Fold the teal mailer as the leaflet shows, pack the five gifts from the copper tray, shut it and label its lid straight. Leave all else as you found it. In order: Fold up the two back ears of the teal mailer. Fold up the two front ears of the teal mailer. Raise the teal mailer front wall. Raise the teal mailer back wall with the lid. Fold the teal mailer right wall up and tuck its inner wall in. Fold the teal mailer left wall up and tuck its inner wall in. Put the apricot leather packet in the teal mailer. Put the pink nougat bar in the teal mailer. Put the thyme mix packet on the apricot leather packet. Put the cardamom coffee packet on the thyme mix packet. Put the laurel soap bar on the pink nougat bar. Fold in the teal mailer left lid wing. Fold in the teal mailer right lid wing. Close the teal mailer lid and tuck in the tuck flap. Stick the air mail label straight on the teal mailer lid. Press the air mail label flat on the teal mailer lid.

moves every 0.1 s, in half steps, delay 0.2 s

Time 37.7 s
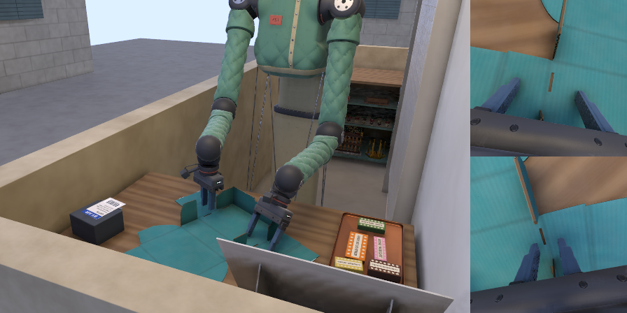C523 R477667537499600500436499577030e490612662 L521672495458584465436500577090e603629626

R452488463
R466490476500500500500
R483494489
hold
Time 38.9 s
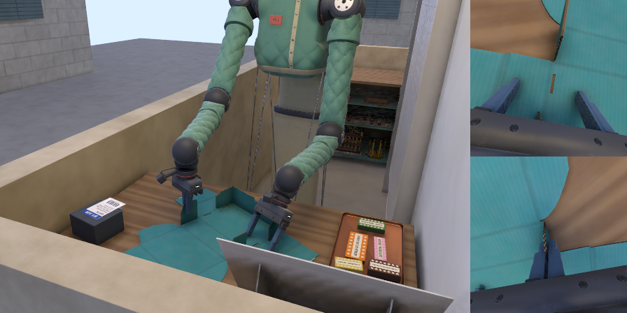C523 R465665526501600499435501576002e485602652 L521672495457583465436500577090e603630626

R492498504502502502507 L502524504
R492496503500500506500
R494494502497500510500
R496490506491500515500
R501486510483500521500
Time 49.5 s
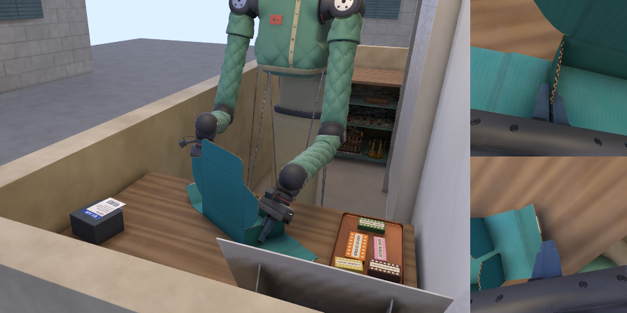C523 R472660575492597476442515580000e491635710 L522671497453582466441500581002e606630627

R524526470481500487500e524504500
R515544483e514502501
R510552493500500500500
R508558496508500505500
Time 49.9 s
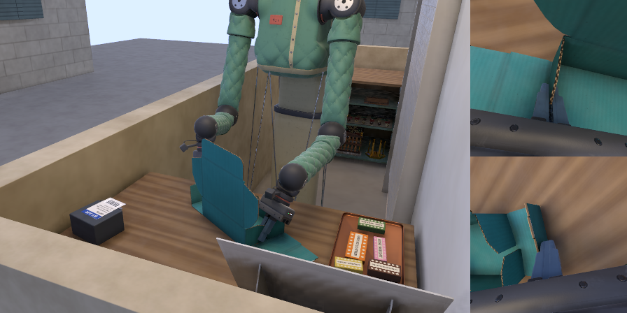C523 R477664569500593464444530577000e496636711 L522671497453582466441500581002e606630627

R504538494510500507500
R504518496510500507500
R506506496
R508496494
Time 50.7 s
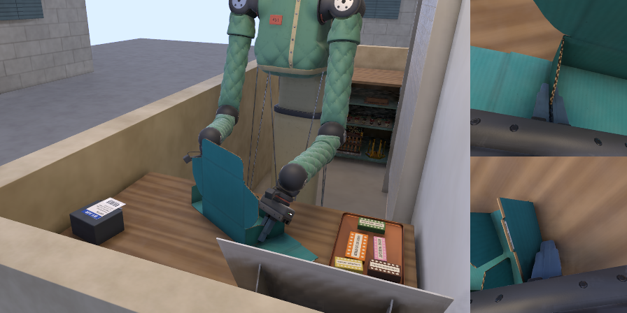C523 R478672567495596472443520580000e496635706 L522671497453582466441500581003e606630627

R517450481504500502500
R522448473504500504500
R528452464508500505500
R530458462511500509520
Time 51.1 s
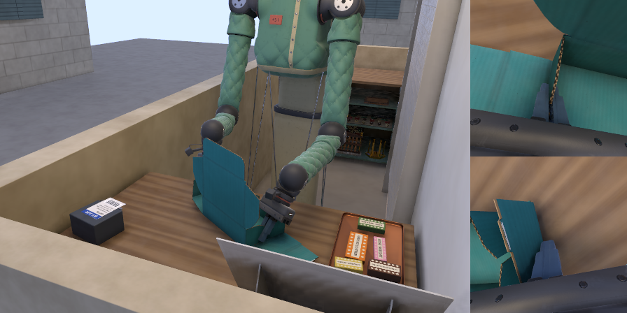C523 R480662564491597476442515580000e496633700 L522671497454582466441500581003e606630627

R528468462511500515500
R524478468509500519540
R522494471507500514536
R522506471502500504534
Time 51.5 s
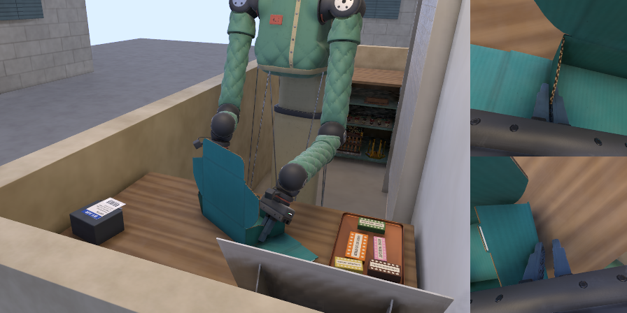C523 R486654557481597484442502581036e497629688 L522671497454582466441500581002e606630627

R524512466
R528514464e510484465
R515506483
hold
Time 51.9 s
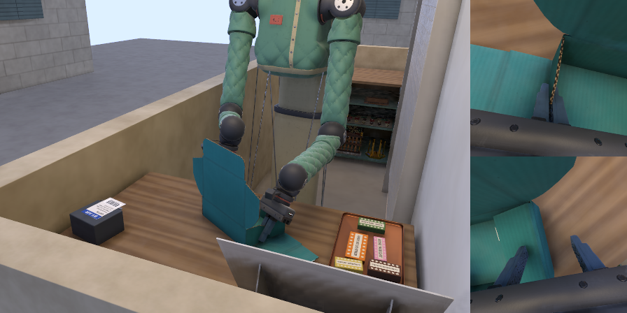C523 R491656549479597485442500581070e500626682 L522671497454582466441500581003e606630627

R498498504
hold
hold
R500500502
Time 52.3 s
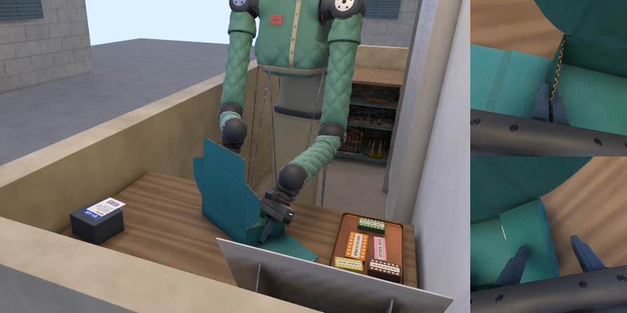C523 R491656549479597485442500581070e500626681 L522671497454582466441500581002e606630627

R500504498500500502500
R499514490496500506500
R497526484495500508482
R495538486
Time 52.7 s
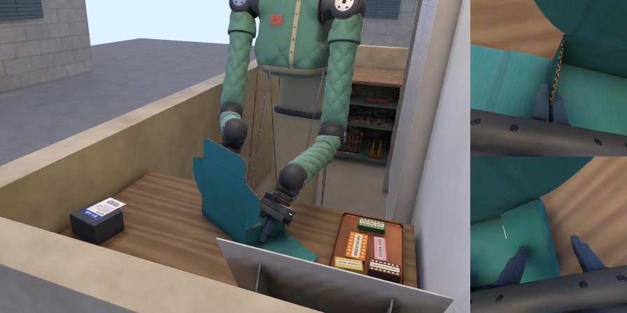C523 R491657547477596483442500581070e500626681 L522671497454582466441500581002e606630627

R491546491498500502466
R490550495
R488546501500500500475
R489530509
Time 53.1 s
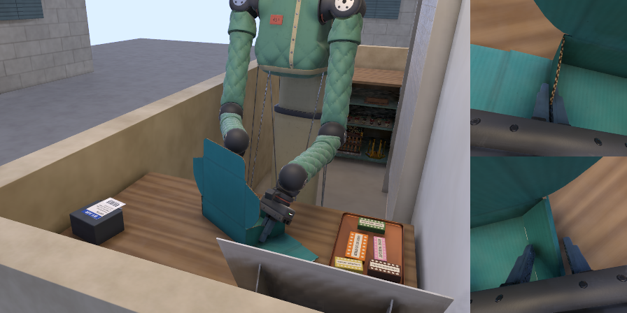C523 R490667545475595482442500581036e500625681 L522671497454582466441500581002e606630627

R491516513
hold
hold
R496500504502500502486
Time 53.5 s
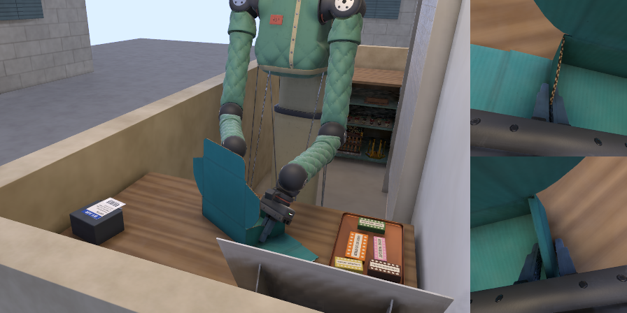C523 R489671546475595482442501581022e500626682 L522671497454582466441500581002e606630627

hold
R496498504500500500500
hold
hold
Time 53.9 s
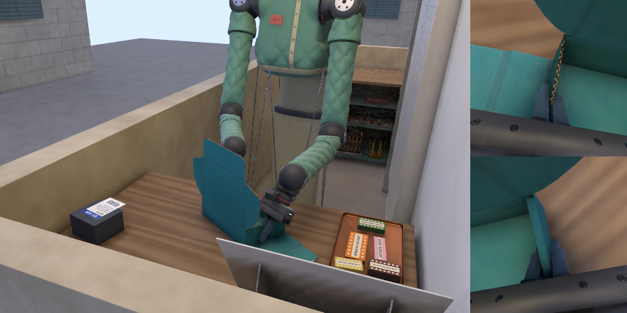C523 R489671546475595482442500581010e500626682 L522671497454582467441500581002e606630627

R496496502495500510500
R496494502487500521500
R498496502482500525500
R498498502482502525500
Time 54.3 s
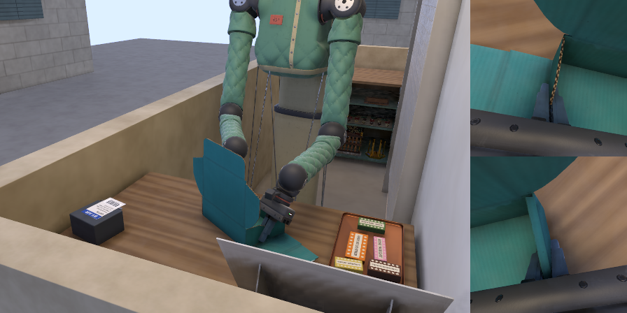C523 R488671546468592477441500581009e499627685 L522671497454582466441500581002e606630628

R498504502485500521500e491506515
R500516502489500515500
R500526502493500510500
R500532504
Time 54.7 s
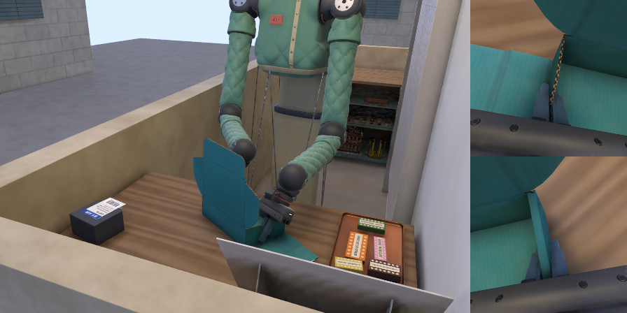C523 R488671546458585470442500581009e499629688 L522671497454582467441500581002e606630627

R500536504
R500540504495500508503
R500540504
R500540504
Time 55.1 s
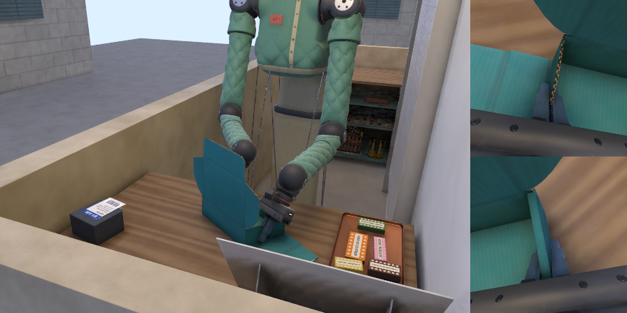C523 R488671546458585470442500581011e499629687 L522671497454582467441500581002e606630627

R498540504
hold
hold
R496514504495502512496 L500512504498500502523
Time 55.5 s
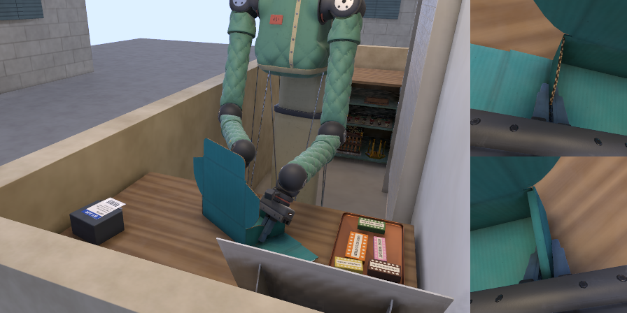C523 R489672546460587470441501581013e499629687 L522671497454582467441500581002e605630627

R496494502497500508500 L504496506500498502500
R492490495495492508500 L517462513502492498500
R483490489493484510500 L529424522504484494500
R477492487495476508497 L540404534505476492500e491502519
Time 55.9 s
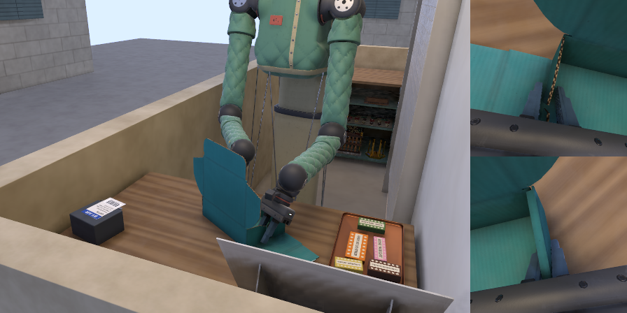C523 R488672545461587470439500579010e498629688 L524669497456584467439500579025e607631628

R473494484494470506500 L548408537509470489500
R474496476496466504500e447482487 L563430520509466489500
R476498471498466502500e449478481 L578458501511466491475
R478498467498466502500e455478479 L590488492513466491500
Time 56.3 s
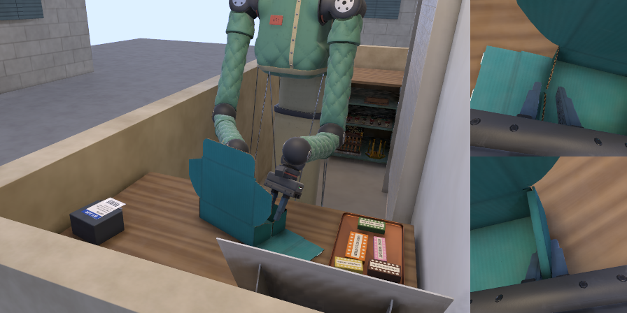C523 R484671541466585460424500565009e489628688 L535651503470588464424500565025e606633633

R482498467498468502500e461478478 L598506492513468491500
R488498475498474500500 L596516492511474491500
R491500485498482500500 L589514486512482493500
R494508494498490502500 L581518477514490493500
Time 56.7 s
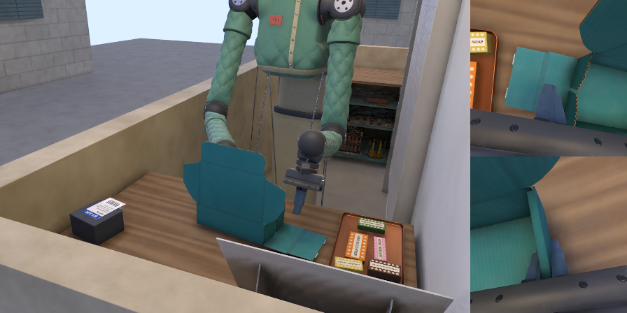C523 R480671534476585454411500546009e481624686 L555651501483593467411500546000e610633633

R496516500 L574526469514496493500
R498518502 L556542472512500493500
L537552484510502493500
L521546491508500495500
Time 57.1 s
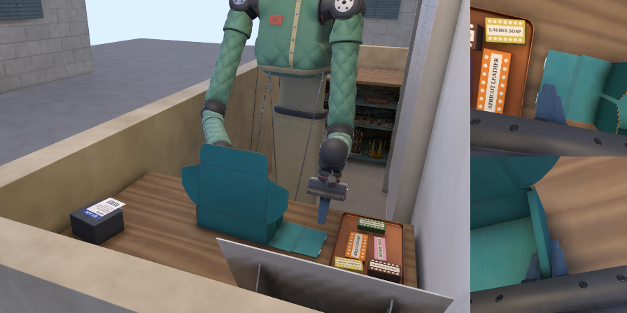C523 R480671533478586454409500542009e480623684 L571658495489596476409500542000e616630626

R496514504 L512536495506500498500
L506518500504500498500
hold
hold
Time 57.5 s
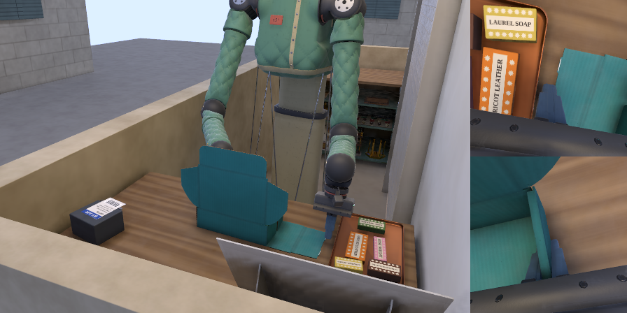C523 R480672533479587456409500542009e479622684 L574667493491598481409500542000e617630624

hold
L498498502
hold
L498498500
L498498500
L498498502
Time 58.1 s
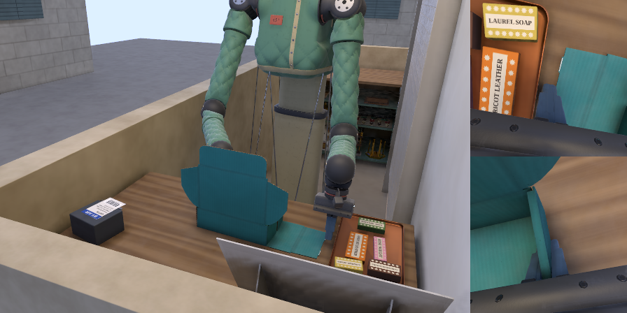C523 R480672533479587456409500542009e480622683 L574667493491598481409500542000e617629624

hold
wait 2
R498512500 L496516498
R500512498 L492534497
L492530499
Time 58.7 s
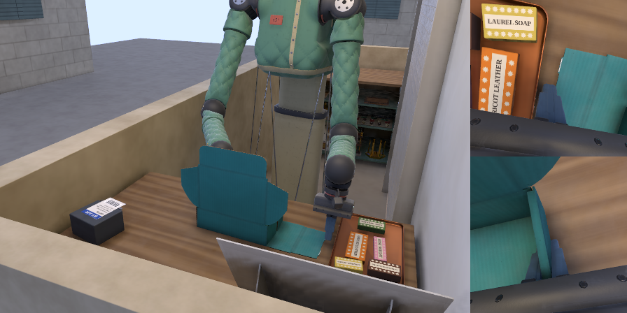C523 R480672533479587456409500542009e480622683 L574667493491598481409500542000e616629623

L494518500
R498512498 L494508504
L492504506
R498512498490500503500 L490500507
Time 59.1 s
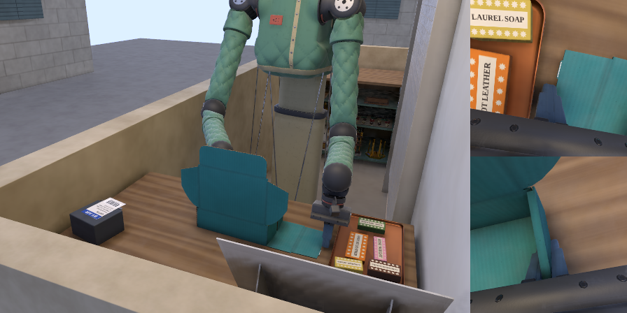C523 R480672533479587456409499542009e480622683 L572674492491598481409500542000e615629623

L488498507
L488492507
L488484507
L489476509
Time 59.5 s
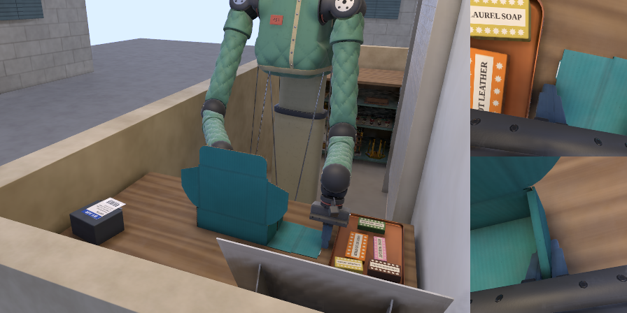C523 R480672533479587456409499542009e480622683 L572674493492598481409501542000e615629624

L487472509
L483468511
L479464511500502504500
L473464514505502510500
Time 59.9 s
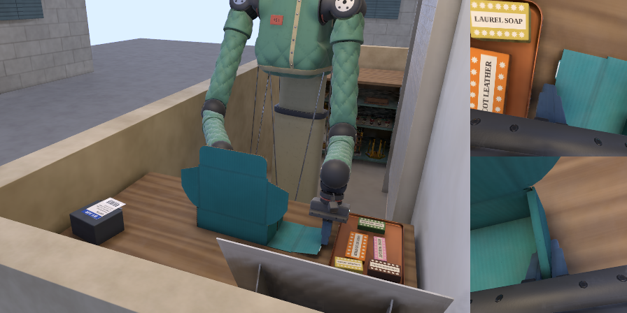C523 R480672533479587455409500542009e480622683 L571669493492598481409501542000e615629623

L469470516509502515500e470496494
L465474518509502521500e466496496
L459480521512500527500
L453492523514500529500
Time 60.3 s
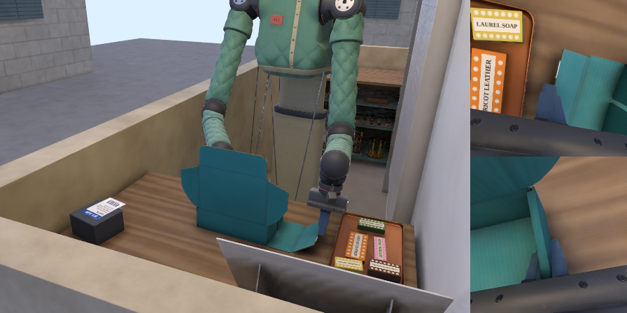C523 R480672533479587455409500542009e480622683 L567662495485598484410493543000e611629623

L451506525514500529500
L465524518509500519500
L479542511505500508500
L489552509500500498500
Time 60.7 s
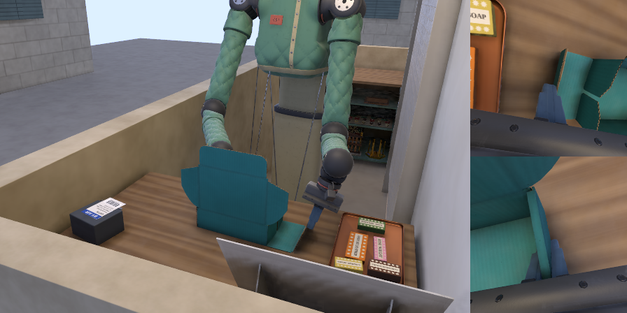C523 R480672533479587455409500542009e480622683 L558661499466594492413472541000e605629625

L492548506495502492500
L492536506493500488500
L490522507495500488500
L488508507
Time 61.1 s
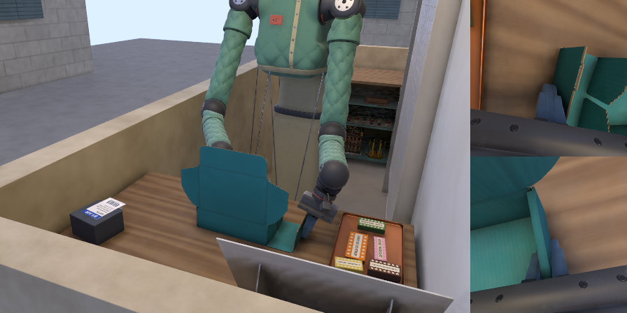C523 R480672533479587455409500542009e480622683 L557672500468594492413474542000e605630627

L488500507498500498500
L488488507
L486476507500500500500
L485462509500500498500
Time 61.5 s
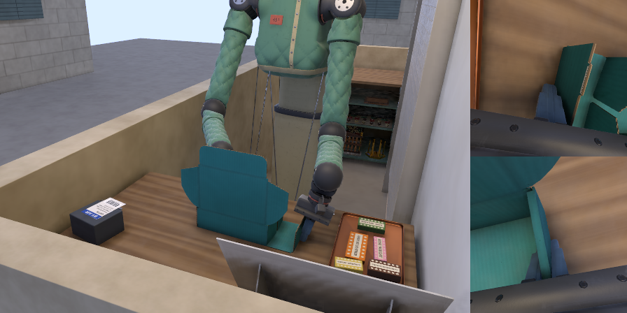C523 R480672533479587455409499542009e480622683 L556673500473596489411479542000e605630628

L481458511
L475454514498502496500
L469456516498502494500
L461458521495500490500
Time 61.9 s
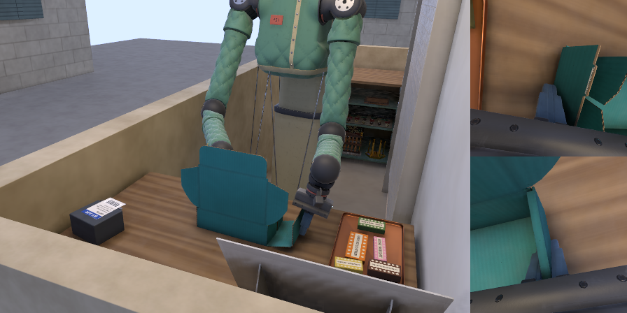C523 R480672533479587455409500542009e480622683 L554665501475596489411482542000e604630627

L455462523491500487520
L457470523487500487500e477500510
L461478521483500487540
L461494521488500493530
